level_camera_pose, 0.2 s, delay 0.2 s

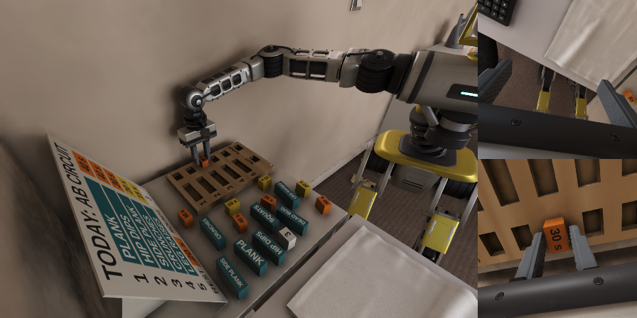R -125 475 630, 5 100 -5, -77 0 -64, 32. L 437 214 109, 0 100 0, -84 0 55, 110. Base. Camera 521, 0 60 80, 100 0 0
R469619407505600495423500436032 L609553277500600500416500555110 B500500500

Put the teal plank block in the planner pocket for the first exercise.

R471612402505600495423500436036
